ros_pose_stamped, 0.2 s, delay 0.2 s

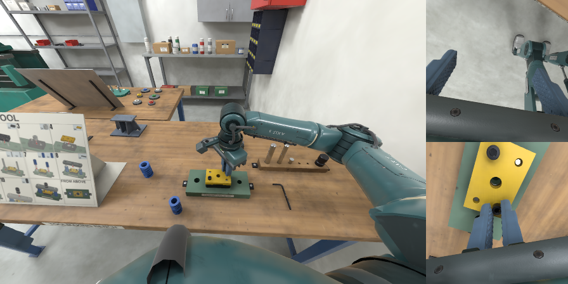R 398 -130 77, 0 1 -100, 95 32 0, 12. L 272 389 134, 0 0 -100, 0 -100 0, 97. Base. Head -13 41. Camera 111 -18 474, 73 -16 -66, -22 -98 0
right_pose: {position: {x: 0.3978, y: -0.1301, z: 0.0768}, orientation: {x: -0.583, y: -0.812, z: -0.002, w: 0.003}}
right_gripper: {position: 0.0120}
left_pose: {position: {x: 0.2720, y: 0.3894, z: 0.1341}, orientation: {x: -1.000, y: 0.000, z: 0.000, w: 0.002}}
left_gripper: {position: 0.0969}
base: {forward: 0.0000, left: 0.0000, turn_left: 0.000}
head: {pan: -0.219, tilt: 0.721}

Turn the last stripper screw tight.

right_pose: {position: {x: 0.3987, y: -0.1312, z: 0.0758}, orientation: {x: -0.693, y: -0.721, z: 0.000, w: 0.000}}
right_gripper: {position: 0.0271}
left_pose: {position: {x: 0.2722, y: 0.3891, z: 0.1341}, orientation: {x: -1.000, y: 0.000, z: 0.000, w: 0.002}}
base: {forward: 0.0000, left: 0.0001, turn_left: 0.000}
head: {pan: -0.218, tilt: 0.721}
